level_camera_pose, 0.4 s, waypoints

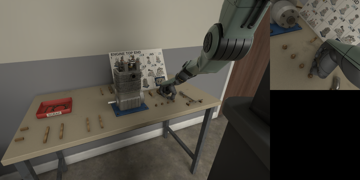R 205 458 792, 1 100 0, -61 1 80, 8, tips 22 38 128, 23 77 131, 8 53 89, -13 49 79. Base. Camera 1218, -1 45 90, 100 1 0
R551614448501600500439501580008t500500500i500500500m500500500r500500500 B500500500

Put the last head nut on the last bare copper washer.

R551615447500600500440500580002t500503501i501491500m500499499
